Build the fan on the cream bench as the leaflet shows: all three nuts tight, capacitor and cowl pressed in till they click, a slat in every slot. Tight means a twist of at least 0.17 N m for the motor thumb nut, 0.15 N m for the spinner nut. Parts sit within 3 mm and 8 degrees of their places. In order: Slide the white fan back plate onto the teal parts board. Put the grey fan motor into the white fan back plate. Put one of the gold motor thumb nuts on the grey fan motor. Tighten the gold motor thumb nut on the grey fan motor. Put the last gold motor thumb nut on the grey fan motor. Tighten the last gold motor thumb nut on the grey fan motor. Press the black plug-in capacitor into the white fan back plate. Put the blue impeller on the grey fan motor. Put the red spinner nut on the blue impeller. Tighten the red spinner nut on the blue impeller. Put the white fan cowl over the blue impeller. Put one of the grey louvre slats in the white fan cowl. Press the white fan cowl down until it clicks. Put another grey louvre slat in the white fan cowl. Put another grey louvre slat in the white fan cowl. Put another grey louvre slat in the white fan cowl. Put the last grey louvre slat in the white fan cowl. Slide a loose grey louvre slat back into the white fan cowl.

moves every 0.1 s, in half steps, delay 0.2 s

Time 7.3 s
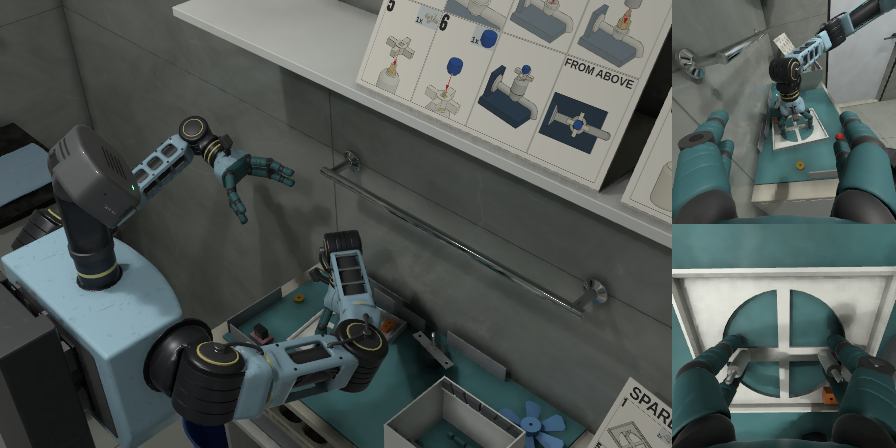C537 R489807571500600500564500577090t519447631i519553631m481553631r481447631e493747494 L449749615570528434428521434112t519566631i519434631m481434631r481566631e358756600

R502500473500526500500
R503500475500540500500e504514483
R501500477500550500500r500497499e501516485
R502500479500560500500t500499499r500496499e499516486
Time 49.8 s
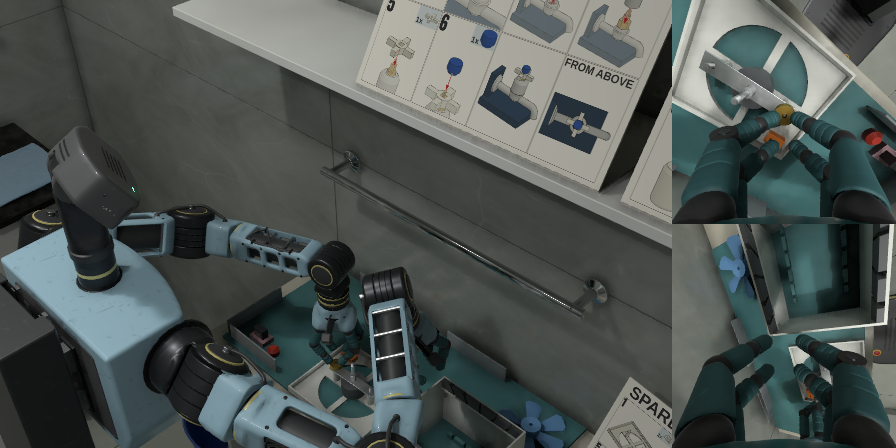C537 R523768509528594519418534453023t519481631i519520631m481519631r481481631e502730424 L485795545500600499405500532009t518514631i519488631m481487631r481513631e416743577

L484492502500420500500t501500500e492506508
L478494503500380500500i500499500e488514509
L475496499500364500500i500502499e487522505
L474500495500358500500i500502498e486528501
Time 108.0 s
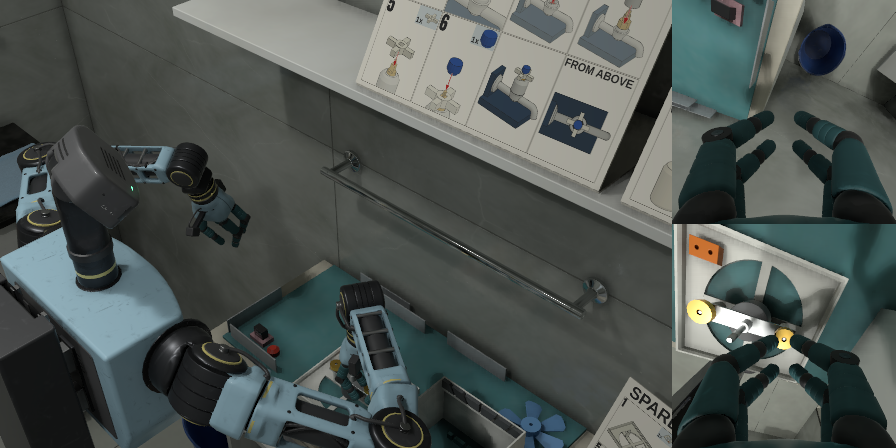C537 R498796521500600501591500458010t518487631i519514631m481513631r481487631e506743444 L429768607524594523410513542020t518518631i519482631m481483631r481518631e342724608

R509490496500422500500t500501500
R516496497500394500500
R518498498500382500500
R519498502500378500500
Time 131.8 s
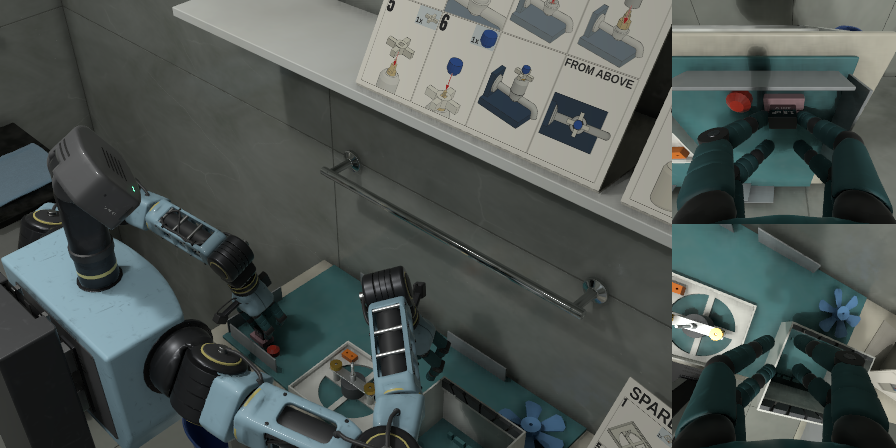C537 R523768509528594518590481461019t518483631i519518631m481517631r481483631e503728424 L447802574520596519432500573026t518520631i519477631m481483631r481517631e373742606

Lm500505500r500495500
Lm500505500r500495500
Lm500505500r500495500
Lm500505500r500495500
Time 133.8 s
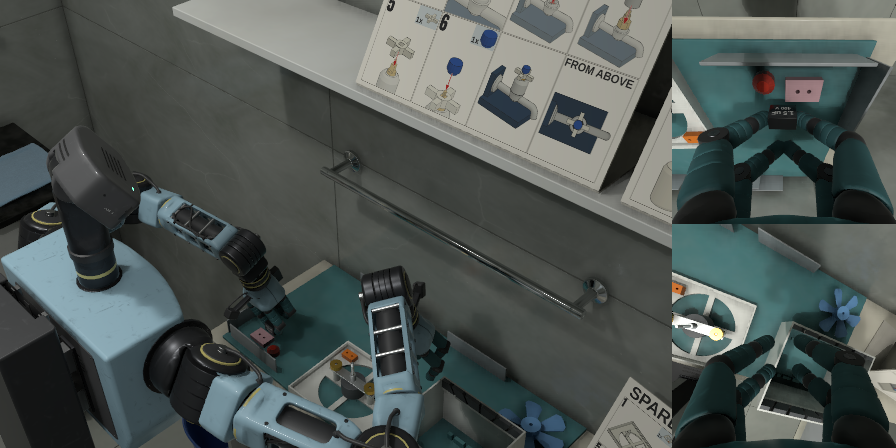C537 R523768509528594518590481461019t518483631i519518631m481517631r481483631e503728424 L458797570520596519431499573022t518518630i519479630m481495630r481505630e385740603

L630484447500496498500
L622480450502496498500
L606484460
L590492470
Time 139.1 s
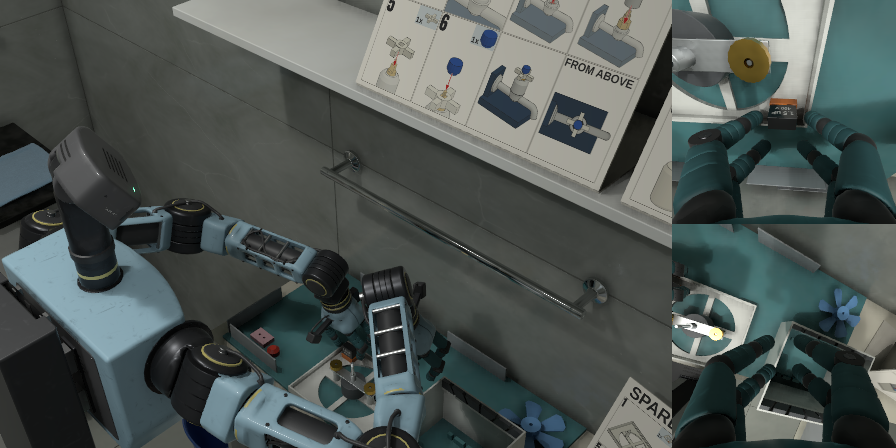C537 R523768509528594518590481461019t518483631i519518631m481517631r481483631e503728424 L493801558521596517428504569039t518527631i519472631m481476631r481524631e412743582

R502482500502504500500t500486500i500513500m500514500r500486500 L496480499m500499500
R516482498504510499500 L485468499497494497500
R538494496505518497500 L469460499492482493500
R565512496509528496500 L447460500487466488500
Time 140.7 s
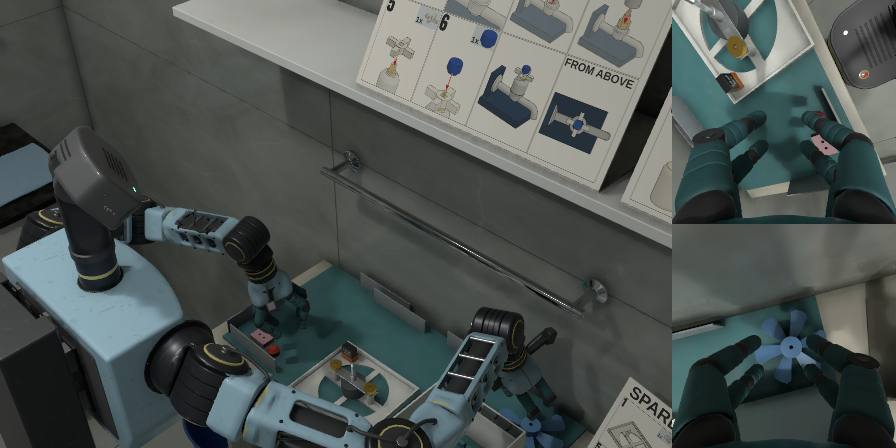C537 R572791507533593518549500413046t518469631i519531631m481531631r481469631e506738437 L457789560525597498407523470036t519526631i519474631m481474631r481526631e378753600

L428524508478450521500
L442528505483460516500
L460528503488472513500
L476524501492482508500
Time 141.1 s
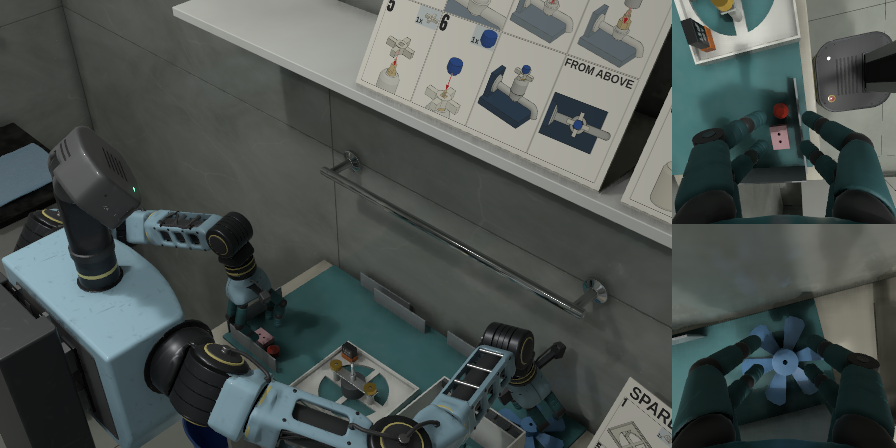C537 R574797507534592518549500413046t518469631i519531631m481531631r481469631e506740439 L444792561516598491421507439036t519526631i519474631m481474631r481526631e368756600

hold
L494506499498496502500
hold
hold
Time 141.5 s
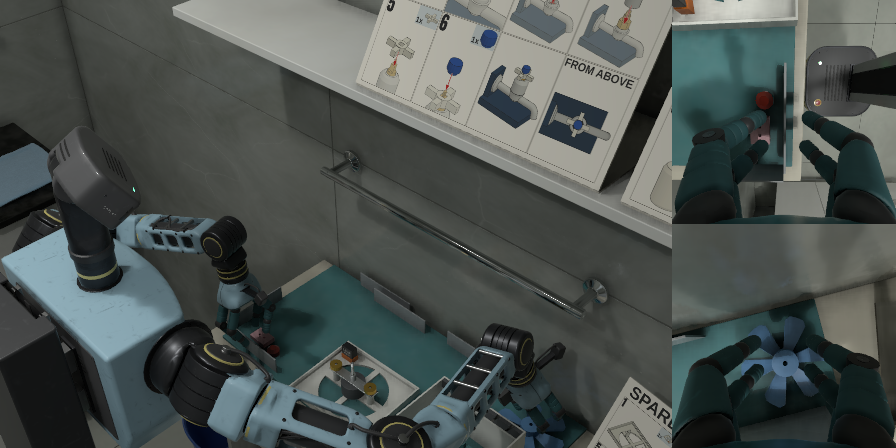C537 R574797507534592518549500413046t518469631i519531631m481531631r481469631e506740439 L440795562512598488427501431036t519526631i519474631m481474631r481526631e365757600

hold
R500508498502502500500 L498500500
R502520498
R504528499
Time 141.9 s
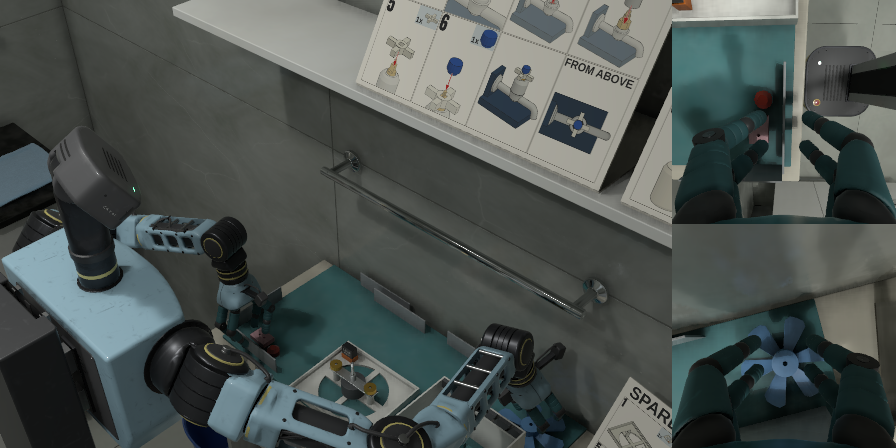C537 R575798507534592519548500412046t518469631i519531631m481531631r481469631e506740439 L440796562512599488428500431036t519526631i519474631m481474631r481526631e365757600

R504528501
hold
hold
hold
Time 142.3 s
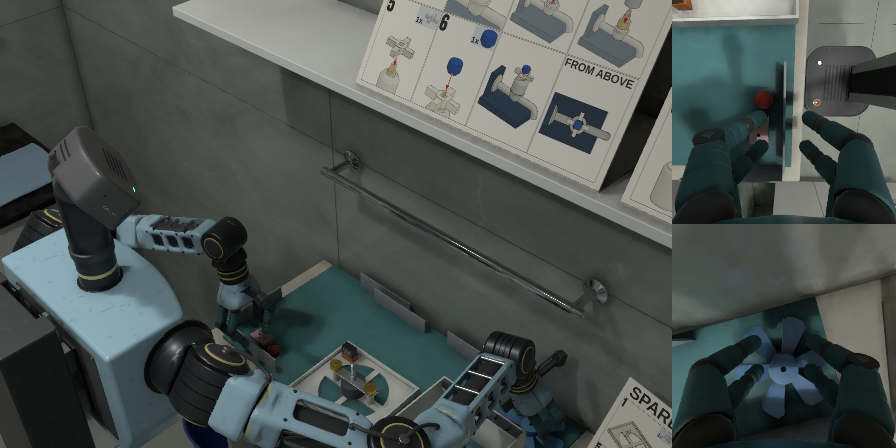C537 R576802507534592519548500412046t518469631i519531631m481531631r481469631e506742440 L440796562512599488427500431036t519526631i519474631m481474631r481526631e365757600

hold
Rt500505500i500495500m500495500r500505500
hold
Rt500505500i500494500m500495500r500505500
Rt500505500i500494500m500495500r500505500
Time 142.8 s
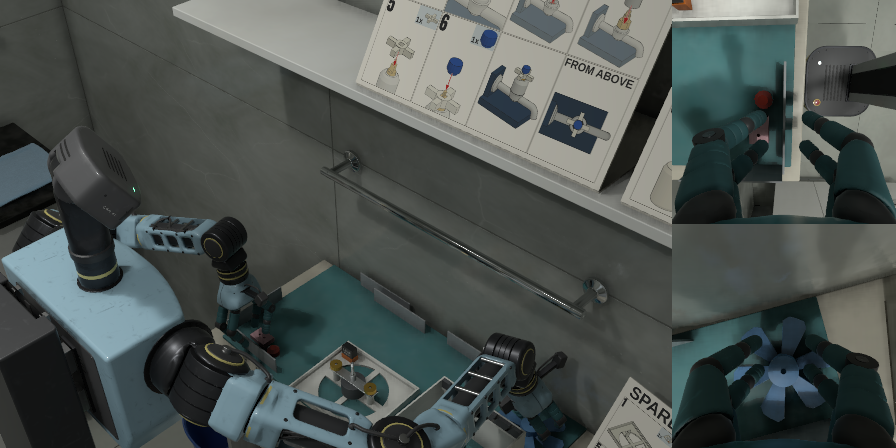C537 R576802507534592519548500412039t518472631i519528631m481528631r481472631e506742440 L440796562512599488427500431036t519526631i519474631m481474631r481526631e365757600

Rt500505500i500494500m500495500r500505500
Rt500504500i500494500m500495500r500505500
Rt500504501i500494500m500499500r500500499
Rt500504500i500494499m500500499r500500499
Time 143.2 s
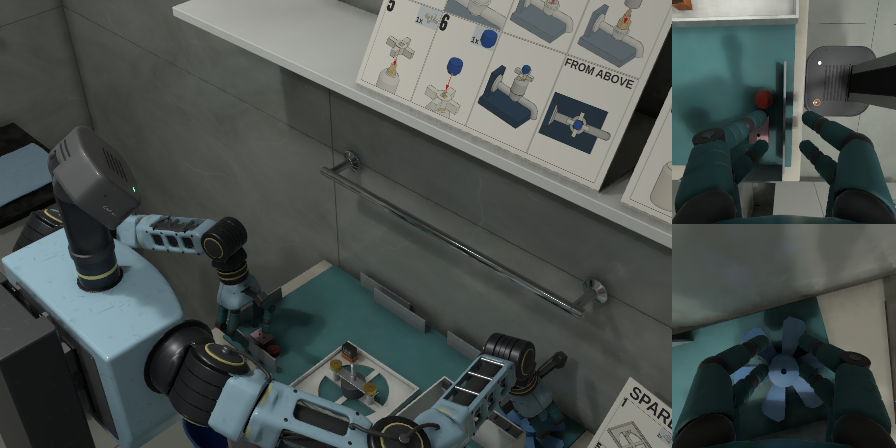C537 R576802507534592519548500412027t518478631i519521631m481524632r481475632e506742440 L440796562512599488427500431036t519526631i519474631m481474631r481526631e365757600

Rt500505500i500494500
Rt500506500i500495500
Rt500505500i500495500r500500501
Rt500505500i500495500m500500501r500500501
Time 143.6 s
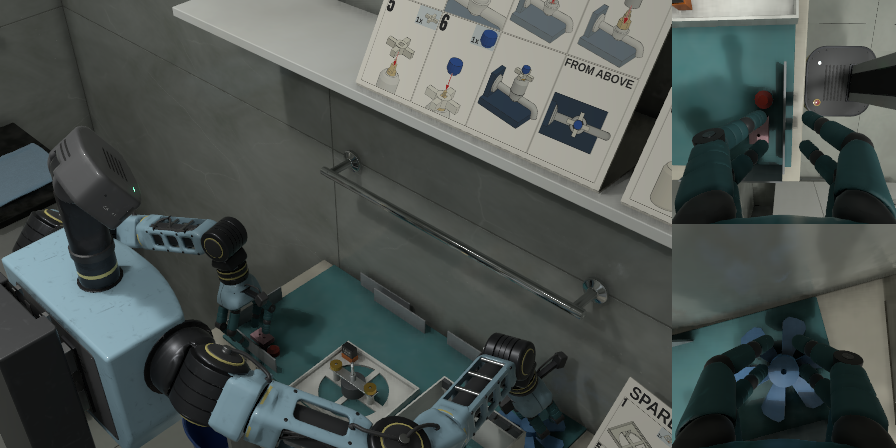C537 R576802507534592519548500412014t518484631i519514631m481525631r481474631e506742440 L440796562512599488427500431036t519526631i519474631m481474631r481526631e365757600

Rt500505500i500495500m500501500r500501500
Rt500505500i500495500r500500499
Rt500505500i500495500
Rt500505500i500495500
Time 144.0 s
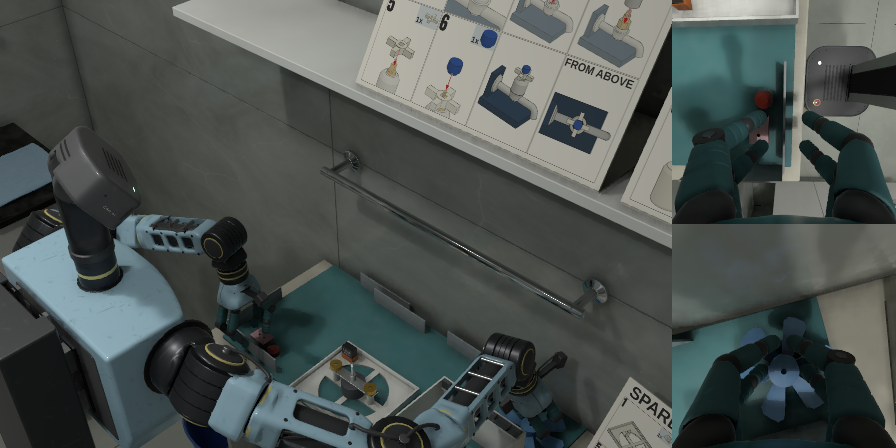C537 R576802507534592519548500412002t518490631i519509631m481526631r481474631e506742440 L440796562512599488427500431036t519526631i519474631m481474631r481526631e365757600

Rt500503499i500496498m500495499r500505499
Rt500509495i500486493m500484496r500517496
Rt500503499i500498499m500499500r500501500
Rt500504499i500495498m500497499r500503499
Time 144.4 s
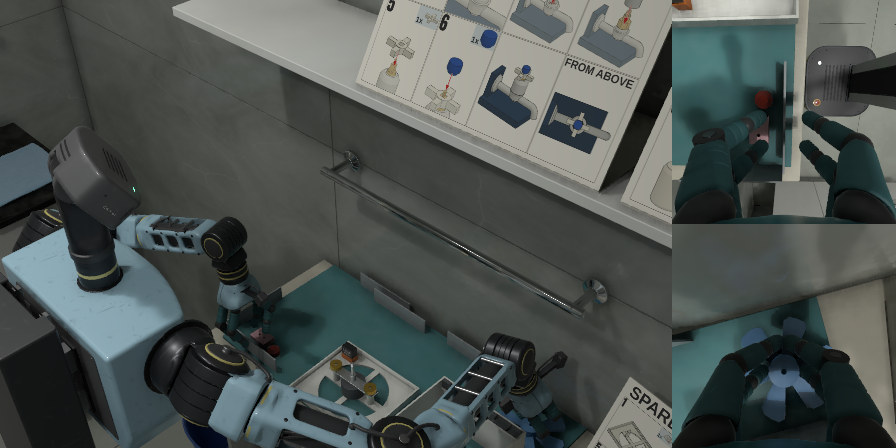C537 R576802507534592519548500412000t518494631i519506631m481524631r481476631e506742440 L440796562512599488427500431036t519526631i519474631m481474631r481526631e365757600

hold
Rm500496499
Rt500503498
hold
hold
Rt500503499i500495498
hold
hold
Rt500503499
Rt500502499
hold
hold
Ri500496498
hold
hold
hold
hold
hold
hold
hold
hold
hold
hold
hold
Rt500502499
hold
hold
Ri500497498
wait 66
R496486501 Lt500496500i500504500m500505500r500496500
R493472504 Lr500495500
R485452514 Lt500495500i500504500m500505500
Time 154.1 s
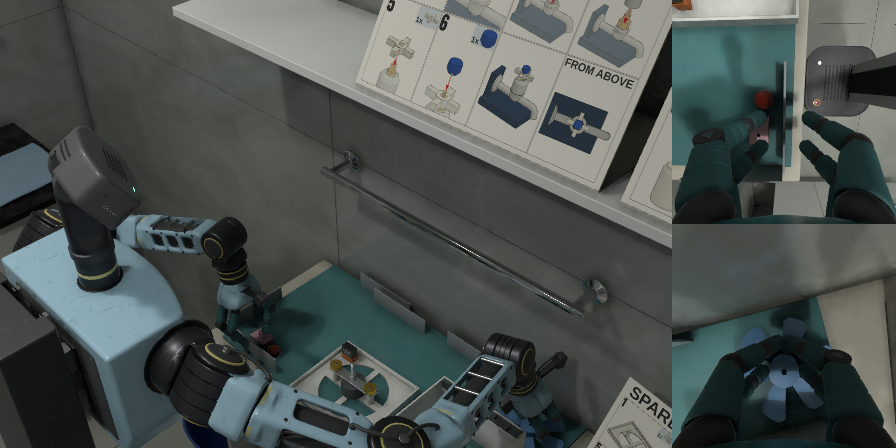C537 R576802507534592519548500412000t518493631i519506630m481524631r481476630e506742440 L440796562512599488427500431034t519525631i519475631m481475631r481525631e365757600

R473438526 Lt500496500i500504500m500505500r500495500
R460436542 Lt500496500i500504500m500505500r500495500
R447442555 Lt500496500i500504500
R438456563 Lt500497499i500505499m500505499r500495499
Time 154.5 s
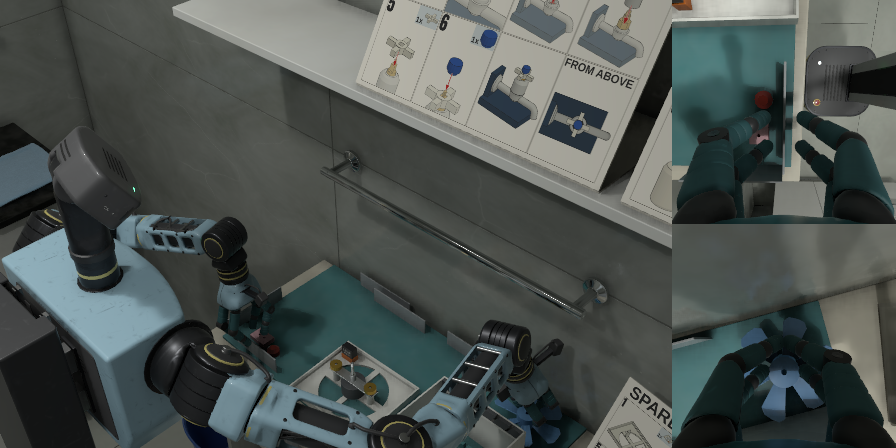C537 R572794511534592519548500412000t518493631i519506630m481524631r481476630e506740439 L440796562512599488427500431023t519519631i519480631m481482631r481519631e365757600

R432468570 Lt500487495i500520492m500520491r500480492
R428478573 Lt500496499i500506498m500507498r500493498
R428484573 Lt500490497i500515494m500515494r500485494
R427490576 Lt500507503i500491504m500490504r500510504
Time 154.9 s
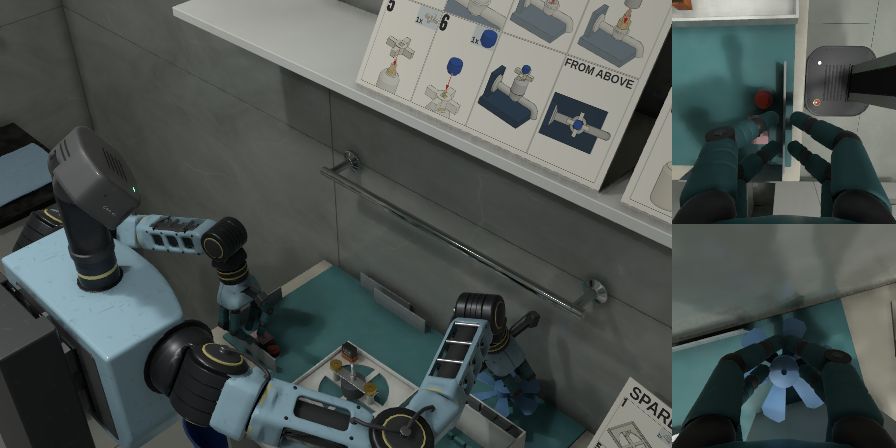C537 R562788521535592519548500412000t518493631i519506630m481524631r481476630e507740443 L440796562512599488427500431001t519510628i519493627m481494627r481507627e366757600

R426492574 Lt500507503
R424494574 Lr500509503
R421494571
R421494567
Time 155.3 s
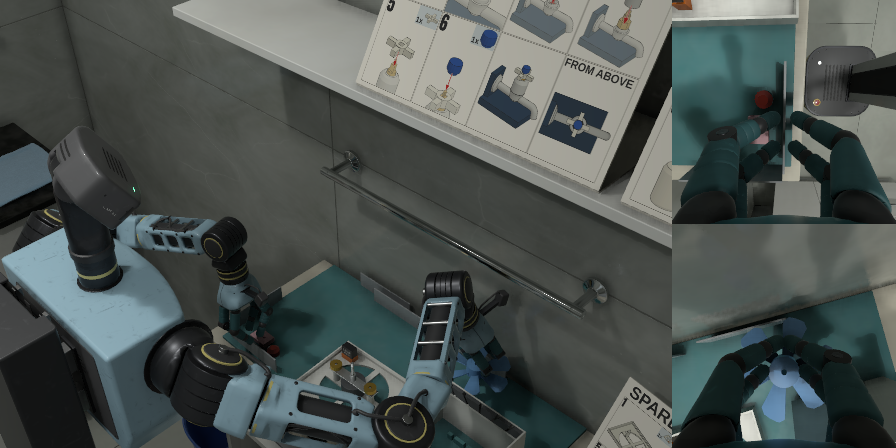C537 R550787534534592519548500412000t518493631i519506630m481524631r481476630e508742451 L440796562512599488427500431014t519516631i519486630m481486631r481515631e366757600

R418492563
R414488556
R410484549500496500500
R407478535500488502500
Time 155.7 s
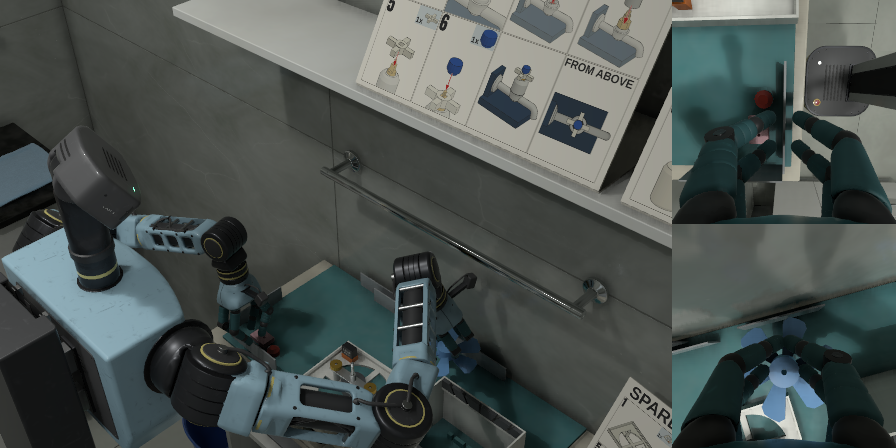C537 R537786544534592519548500412000t518493631i519506630m481524631r481476630e507744459 L440796562512599488427500431016t519516631i519484631m481484631r481516631e366757600

R404472519498478502500
R405466498498470502500
R407462480498464502500
R411460467498460502500
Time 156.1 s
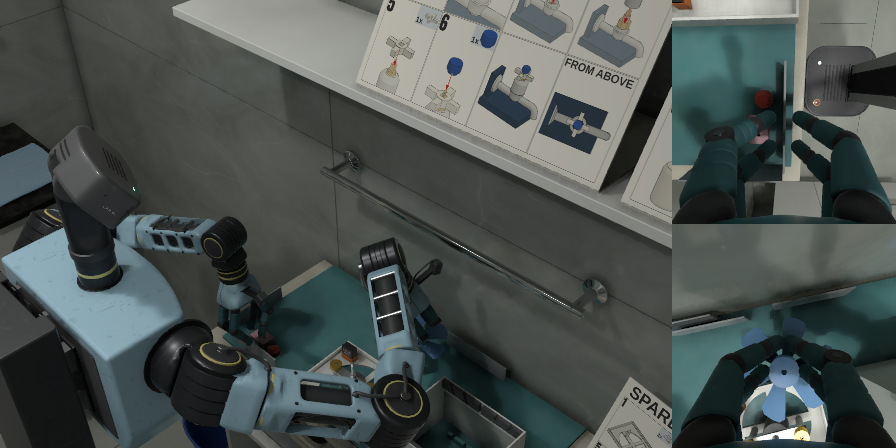C537 R522782549532592522556500417000t518493631i519506630m481524631r481476630e507744461 L440796562512599488427500431016t519516631i519484631m481484631r481516631e365757600

R412466462498458502500
R411486468500456502500
R415506476500458502500
R421514468500462500500
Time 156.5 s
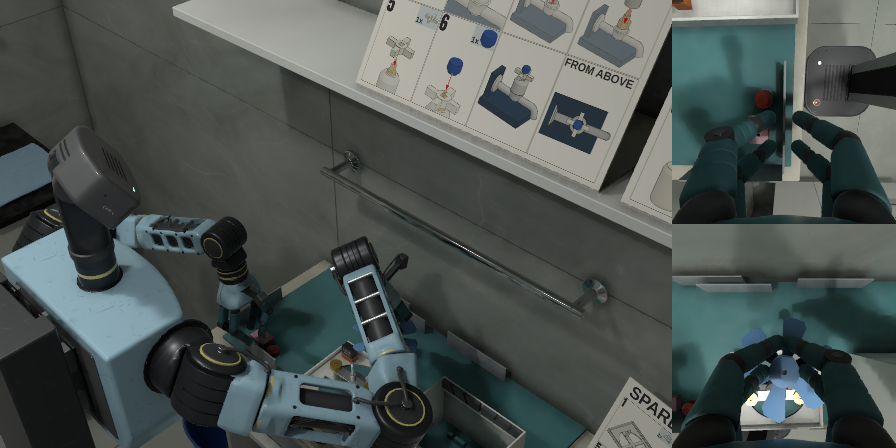C537 R507776544526592528573500432000t518493631i519506630m481524631r481476630e508743455 L440796562512599488427500431016t519516631i519484631m481484631r481516631e365757600

R433510457500468500500
R450510458500476500500
R466512467
R481512480500492502500
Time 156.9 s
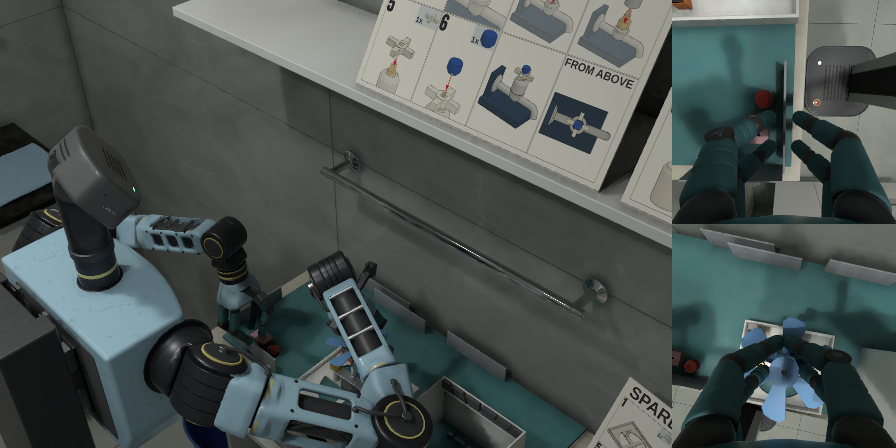C537 R496778538521592534585500447000t518493631i519506630m481524631r481476630e507743449 L440796562512599488427500431016t519516631i519484631m481484631r481516631e365757600

hold
hold
hold
hold
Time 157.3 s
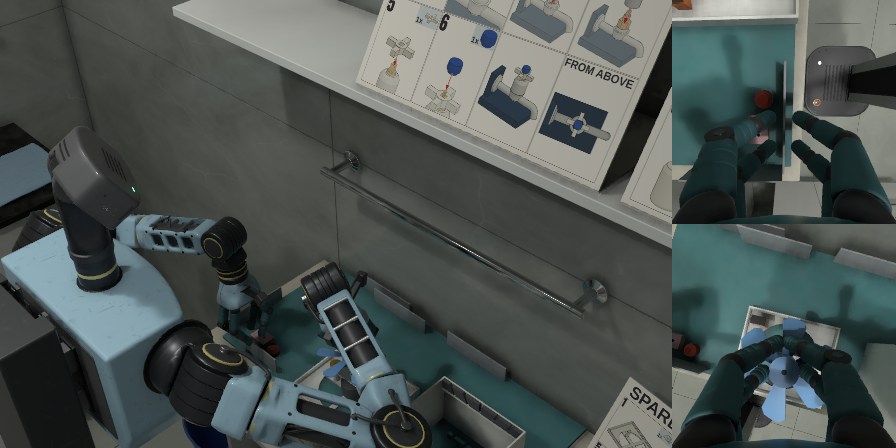C537 R494780536519592534587501450000t518493631i519506630m481524631r481476630e507743446 L440796562512599488427500431016t519516631i519484631m481484631r481516631e366757600

hold
hold
R500500498
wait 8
R500498500
R500502502498500500500
R500504502
R500506500
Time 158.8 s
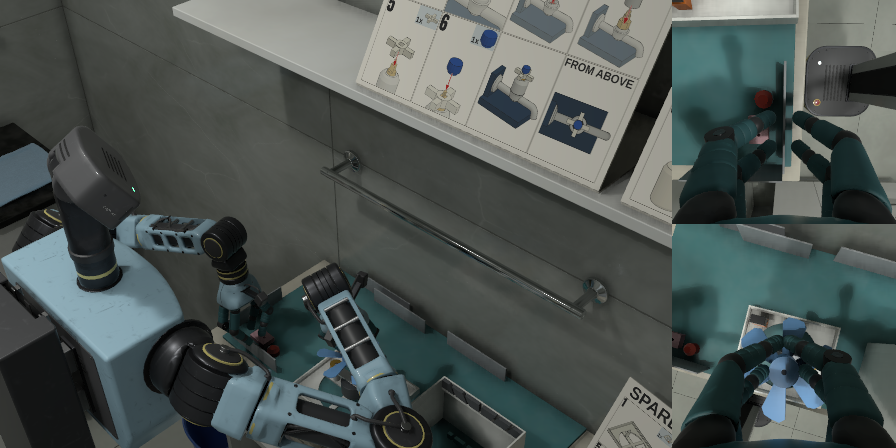C537 R494780536519592534587501450000t518493631i519506630m481524631r481476630e507743446 L440796562512599488427500431016t519516631i519484631m481484631r481516631e366757600

R498508500
R498510498
R498512498
R498512498
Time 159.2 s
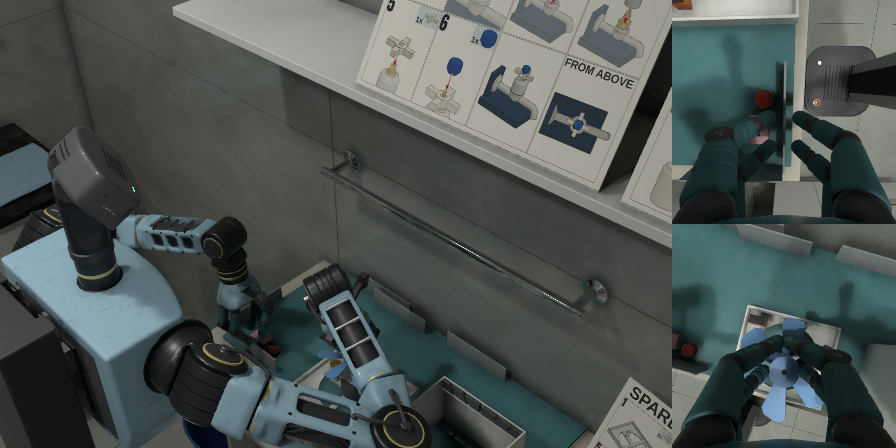C537 R494782536519592533587501450000t518493631i519506630m481524631r481476630e506744446 L440796562512599488427500431016t519516631i519484631m481484631r481516631e366757600

R498514500
R498514500
R498514498
R498512498
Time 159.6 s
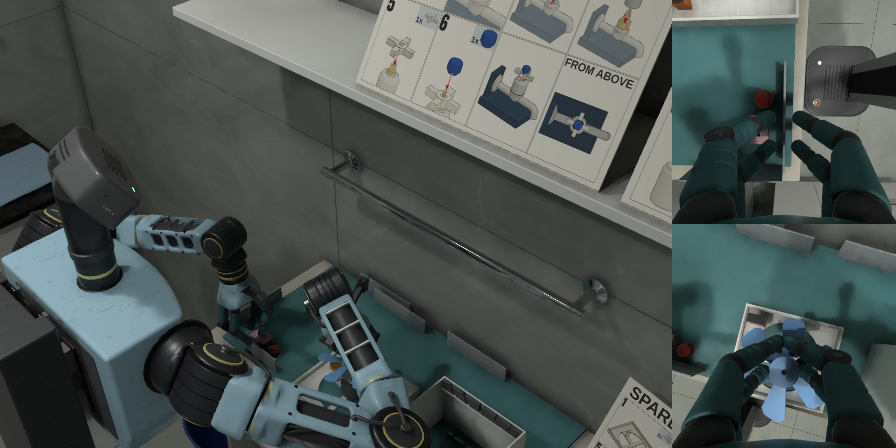C537 R494784536519592533587501450000t518493631i519506630m481524631r481476630e506744446 L440796562512599488427500431016t519516631i519484631m481484631r481516631e366757600

R500512498
R500514498
R498514498
R498514498
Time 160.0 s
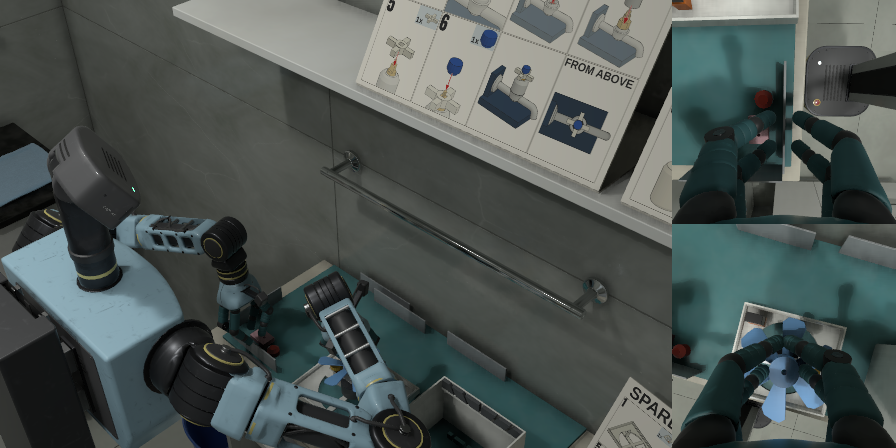C537 R494786536519592534587501450000t518493631i519506630m481524631r481476630e506745445 L440796562512599488427500431016t519516631i519484631m481484631r481516631e366757600

R498514498
R498514500
R500512500
hold
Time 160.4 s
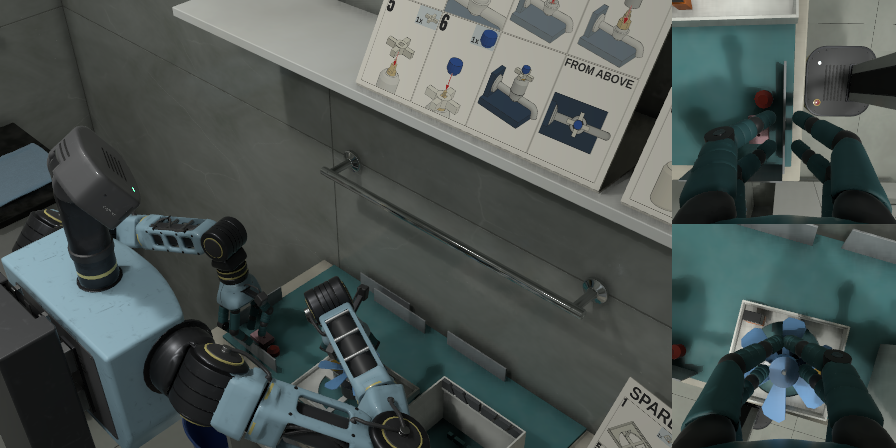C537 R494789536519592533587501450000t518493631i519506630m481524631r481476630e505746445 L440796562512599488427500431016t519516631i519484631m481484631r481516631e366757600

R498502498
hold
hold
hold
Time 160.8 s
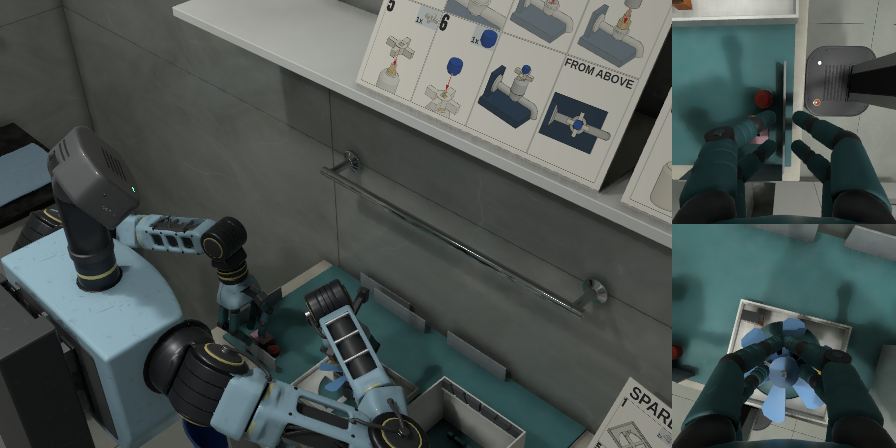C537 R494790536519592534587501450000t518493631i519506630m481524631r481476630e505746445 L440796562512599488427500431016t519516631i519484631m481484631r481516631e366757600

Rt500499499i500499499r500503499
Rt500489501i500510501m500501500r500499500
Rt500479501i500521501m500504500r500496501
Rt500478501i500524501m500505501r500495501
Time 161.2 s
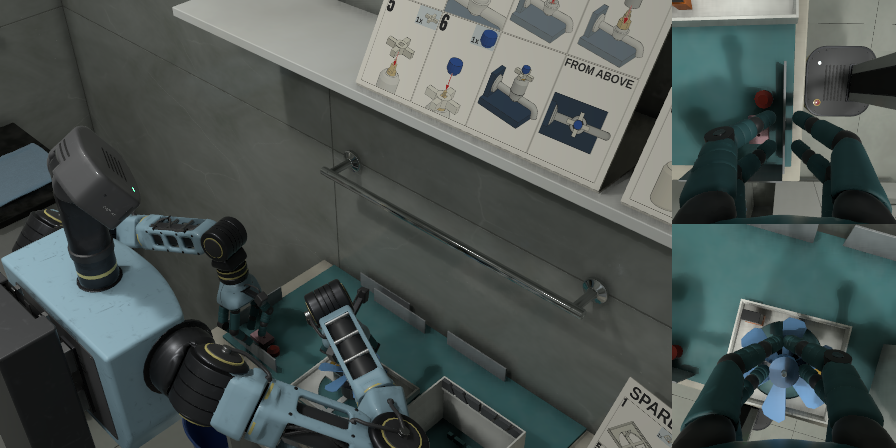C537 R494790536519592534587501450002t518490631i519508630m481525631r481475630e505746445 L440796562512599488427500431016t519516631i519484631m481484631r481516631e366757600

Ri500517500m500505501
Rt500494499i500508499m500503500
hold
hold
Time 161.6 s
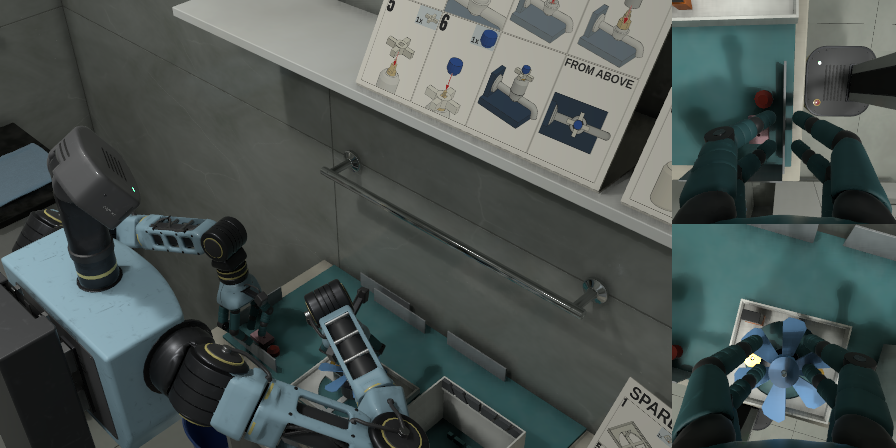C537 R494790536519592534587501450045t518469631i519530631m481530631r481471631e505746445 L440796562512599488427500431016t519516631i519484631m481484631r481516631e366757600

Rt500501500
Ri500499500
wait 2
L500506498
L501514496
L503524495
L503530495e500504498
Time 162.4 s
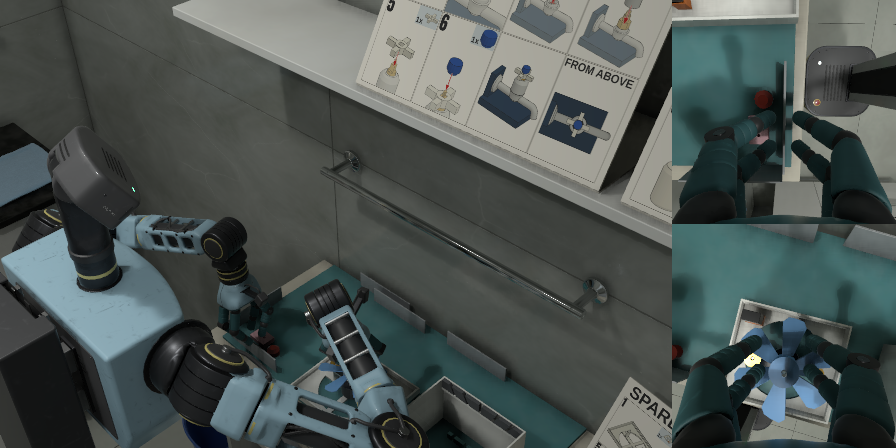C537 R494790536519592534587501450044t518470631i519530631m481530631r481470631e505746445 L440797562512599488427500431016t519516631i519484631m481484631r481516631e366757600

L501530496
L499524496
L498514498
hold
